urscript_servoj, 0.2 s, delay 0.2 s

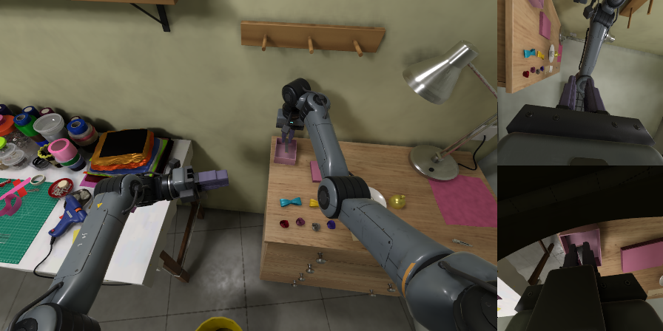R joints 46 19 27 51 -36 -102 49, 603 -518 68, 0 0 -100, -72 -69 0, 13. L joints 71 -6 -84 32 -48 72 -63, 521 -189 200, -44 -90 0, -1 0 100, 20. Torso joints 418. Base. Head -37 54. Camera 218 -44 722, 46 -35 -81, -60 -80 0
servoj([0.8055, 0.3325, 0.4720, 0.8937, -0.6263, -1.7843, 0.8608]) # right
rq_move(220) # right
servoj([1.2405, -0.1005, -1.4732, 0.5514, -0.8464, 1.2494, -1.0920]) # left
rq_move(201) # left
set_torso([0.418])
set_base([0.000, 0.000, 0.0000])
set_head([-0.6472, 0.9512])

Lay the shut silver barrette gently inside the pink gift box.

servoj([0.7790, 0.3492, 0.4449, 0.8508, -0.6093, -1.7116, 0.8544]) # right
rq_move(255) # right
set_head([-0.6452, 0.9512])
